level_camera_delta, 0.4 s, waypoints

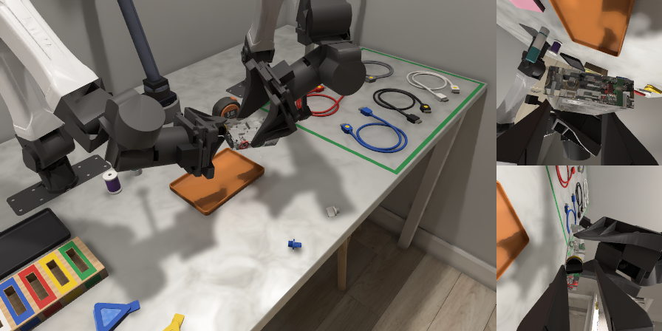R -58 367 538, 83 25 50, 15 -96 24, 34. L -6 385 558, -84 44 -31, 45 25 -86, 60. Camera 513, -1 64 76, 100 2 0

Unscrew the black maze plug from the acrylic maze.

R498508500548516530473 L499500500500500499490
